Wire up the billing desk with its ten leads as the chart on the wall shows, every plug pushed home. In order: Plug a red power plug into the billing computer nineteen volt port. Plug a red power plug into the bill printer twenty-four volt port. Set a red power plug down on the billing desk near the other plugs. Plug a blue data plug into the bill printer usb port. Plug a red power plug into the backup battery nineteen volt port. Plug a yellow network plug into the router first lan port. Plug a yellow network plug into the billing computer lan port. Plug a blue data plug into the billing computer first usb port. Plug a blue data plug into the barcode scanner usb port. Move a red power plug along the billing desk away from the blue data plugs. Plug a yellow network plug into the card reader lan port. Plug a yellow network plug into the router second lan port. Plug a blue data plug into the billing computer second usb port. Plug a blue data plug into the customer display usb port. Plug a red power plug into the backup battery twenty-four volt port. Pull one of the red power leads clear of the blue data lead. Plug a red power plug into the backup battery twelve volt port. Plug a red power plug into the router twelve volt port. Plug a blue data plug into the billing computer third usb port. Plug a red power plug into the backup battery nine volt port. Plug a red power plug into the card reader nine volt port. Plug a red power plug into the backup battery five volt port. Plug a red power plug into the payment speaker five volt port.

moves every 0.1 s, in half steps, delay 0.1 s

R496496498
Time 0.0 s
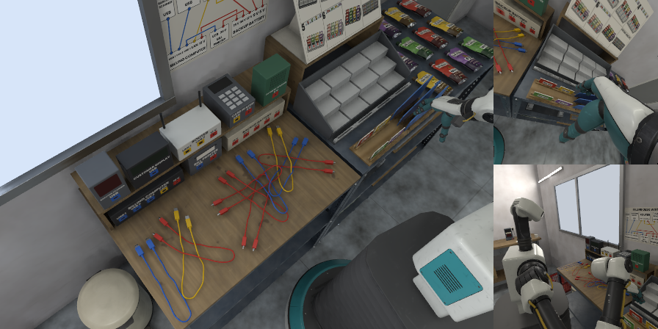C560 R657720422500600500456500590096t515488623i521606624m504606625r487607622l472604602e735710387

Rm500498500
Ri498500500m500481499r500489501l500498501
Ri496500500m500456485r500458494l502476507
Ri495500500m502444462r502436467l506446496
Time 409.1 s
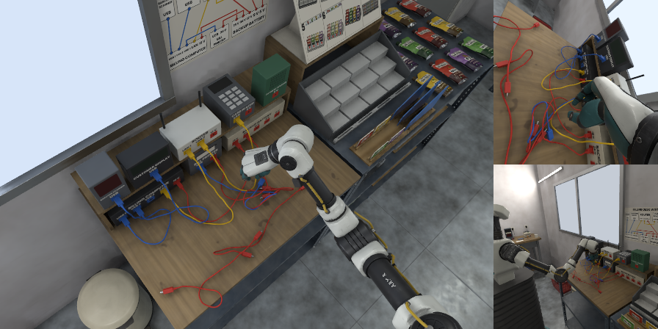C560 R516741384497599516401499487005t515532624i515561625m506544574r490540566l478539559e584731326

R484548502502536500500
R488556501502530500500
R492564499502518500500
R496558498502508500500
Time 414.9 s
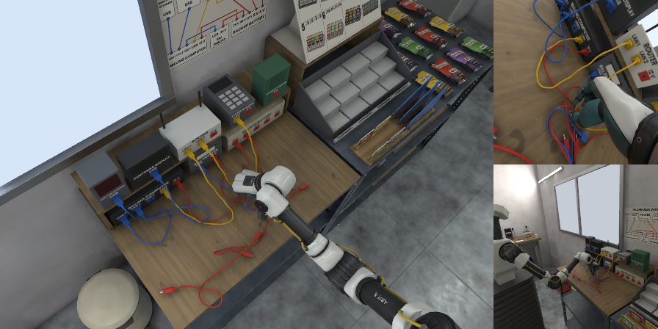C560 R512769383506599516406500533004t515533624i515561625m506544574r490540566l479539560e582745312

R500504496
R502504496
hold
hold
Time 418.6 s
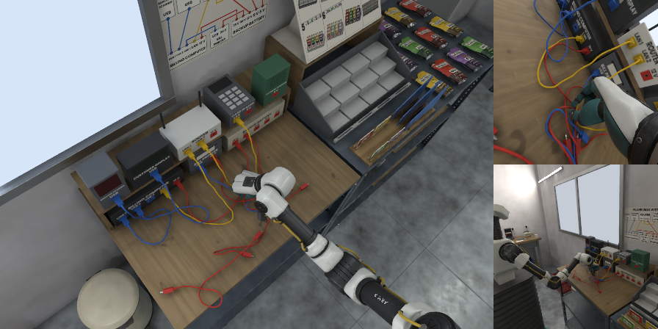C560 R512770383506599516406500533006t515532624i516562625m506543571r490540563l479539558e582745311

Rm500500502r500500502
Rm500500502r500500502
R500486496m500500502r500500502
R500476496
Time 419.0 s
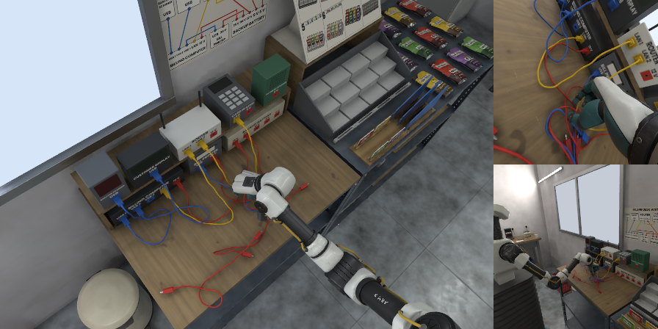C560 R512770383506599516406500533010t515529624i516565625m507543573r490540565l479539560e582745311

R499466494496498500500
R499466492492494503500
R499468492482488506500
R501472494475484507500
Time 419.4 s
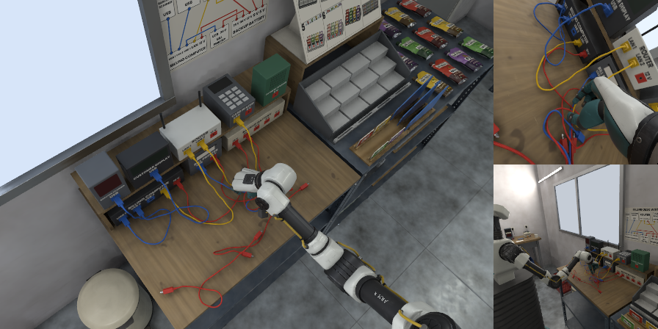C560 R512765382505599513405500532010t515529624i516565625m507543574r490540566l479539560e582744313

R502474496471482507500
R499478494469480507500
R497478492469480507500
R499476490469482507500
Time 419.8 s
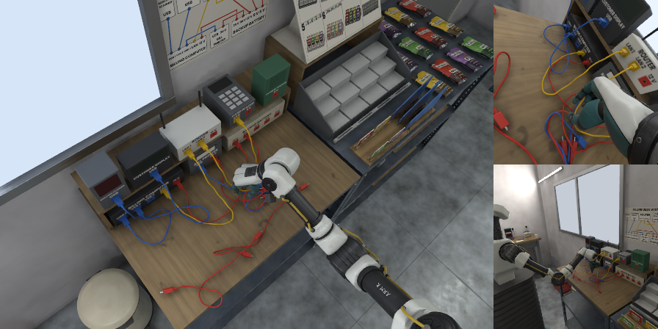C560 R511760380499600491402501517010t515529624i516565625m507543574r490540566l479539560e582734323

R499478490472484505500
R499478490474484503500
R497482490478486502500
R497484490482488502500
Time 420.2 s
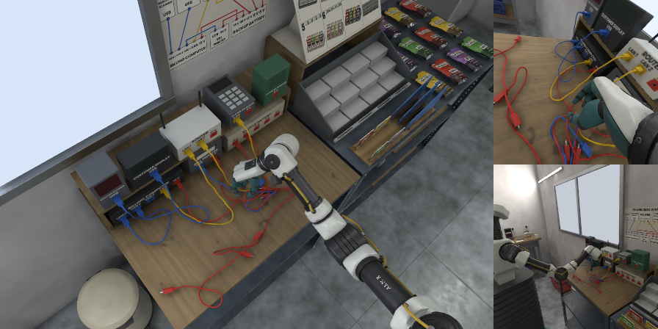C560 R511756378499596472400500506010t515529624i516565625m507543574r490540566l479539560e577726328

R499486490488492501500
R499486490492494501500
R499488492
R499490494498498500500
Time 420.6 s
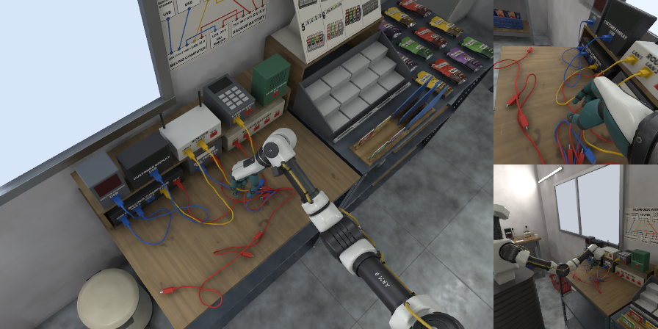C560 R511754376500593464400500500010t515529624i516565625m507543574r490540566l479539560e575723329

R500494496498500498500
hold
R500496496500500500500
R502496496
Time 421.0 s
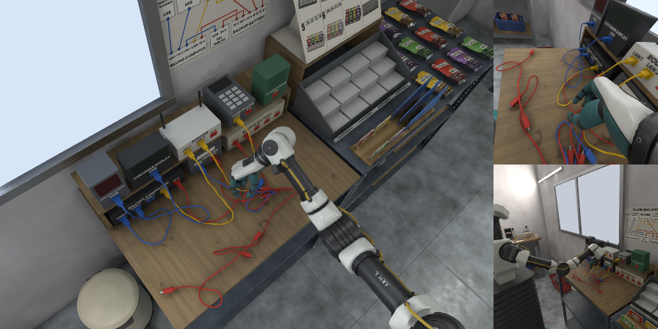C560 R510754376501593463400501500010t515529624i516565625m507543574r490540566l479539560e574722329

hold
hold
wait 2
R512500499500504500500t500501500i499499500
R522502500502508500500t501507498i501493498m500500499r500500499l500500499
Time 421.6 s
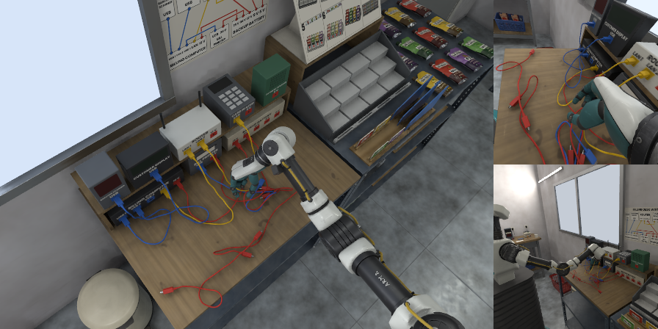C560 R510754376500593463400500500010t515529624i516565625m507543574r490540566l479539560e576723329

R532506501502516500500t500503500i500497500m500501500r500500501l500499500
R534504501504526500500t501509498i501491498m500500499r500500499l500500499
R534508501504532500500t501516495i502485495m500500497r500500497l500500497
R532508499504536500500t500502499i500497499m499500500r500500499l500501500
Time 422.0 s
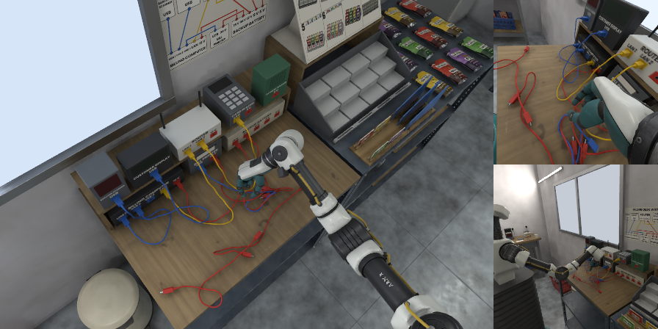C560 R516755377497593465401501511003t515534624i516560625m507544574r490540566l479539559e584728329

R528508499504536500500t499493502i499507502m500500501r500500501l500500501
R526508497506536497500m500500502
R522508498506536497500i499506502
R522510498506538497500
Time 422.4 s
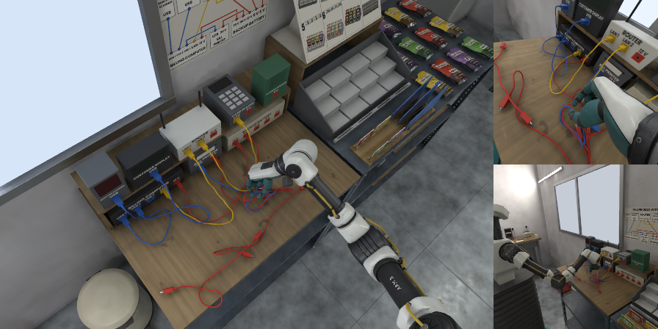C560 R521758378489595469406501535003t515534624i516559625m506544574r490540565l478539559e599734326

R520510498504538498500
R518510498504536498500
R514510499504536498500
R512512497504534498500
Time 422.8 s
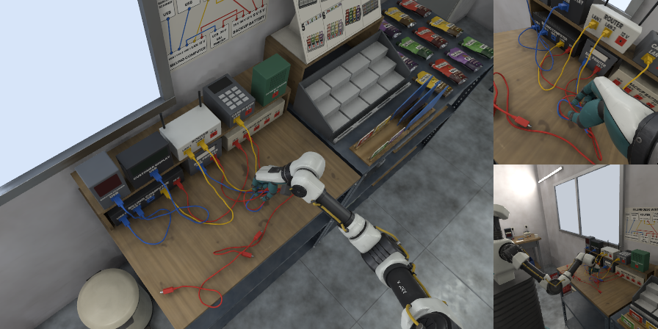C560 R525760378483596476419501559006t515532624i516561625m506543574r490540566l478539559e608738322

R512518497504532498500
R514526497504524498500
R512532499502514498500
R508534497
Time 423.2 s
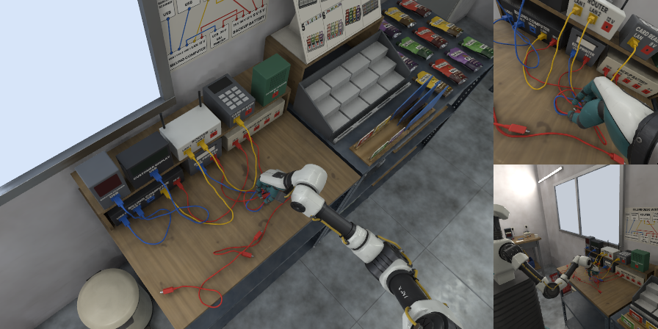C560 R528766378480596483435500576006t515532624i516561625m506543574r490540566l478539559e611743316

R504530498
R502524498
R502516498
R502512498
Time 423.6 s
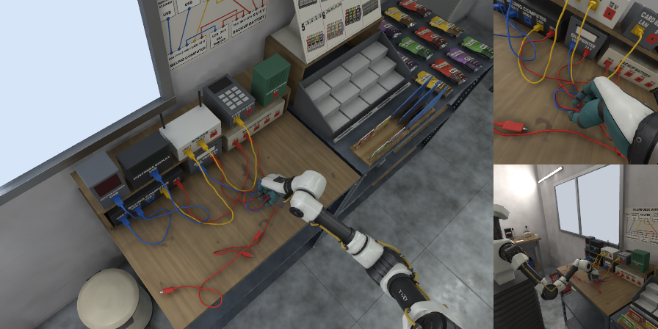C560 R529772379480597483435501576006t515532624i516561625m506543574r490540566l478539559e611745314

hold
hold
hold
Rt500505500i500495500
hold
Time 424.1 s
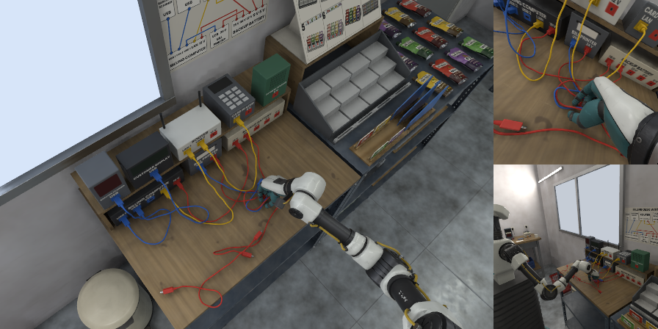C560 R529773379480597483435500576006t515532624i515561625m506543574r490540566l478539559e611745314

Ri501495500
Rt500504500i501494500
Rt500504500i501495500
Rt500504500i501494499
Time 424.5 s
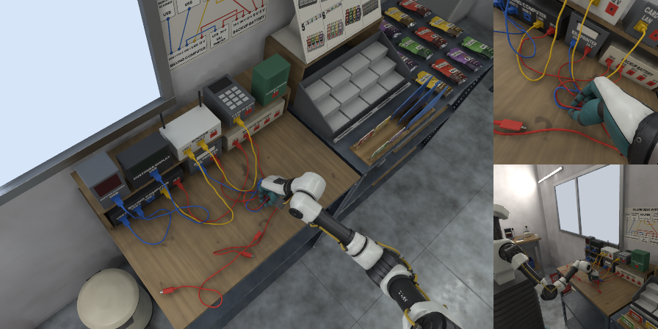C560 R529773379480597483435500576000t515538624i516555626m506543574r490540566l478539559e611745314

Rt500505500i501493498
Rt500506500
Rt500507499
hold
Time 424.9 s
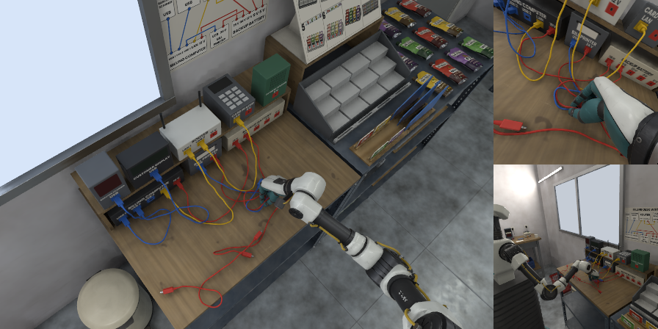C560 R529773379480597483435500576000t515539625i516554626m506543574r490540566l478539559e611745314

Rt501513495i502486495m500500498r500500498l501500498
Rt502520491i504478491m500500497r500500497
Rt502522490i504477490m500500497l501501497
Rm500500497r500500497
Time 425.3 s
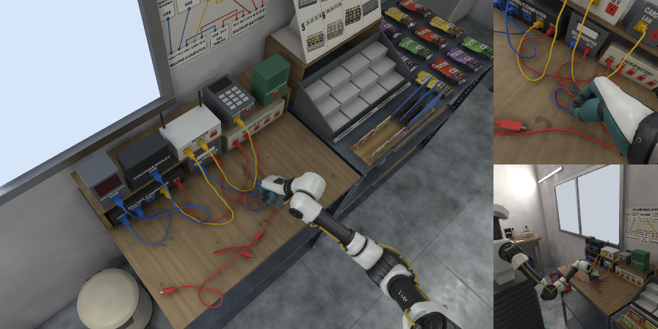C560 R529773379480597483435500576000t515541625i516553626m506544573r490540564l479539558e611745314

Rm500500497r500500497l501500498
Rt502521491m500500497l500500498
R500494498502500500500m500500497r500500497l500500498
R502490502m500500497l500500498
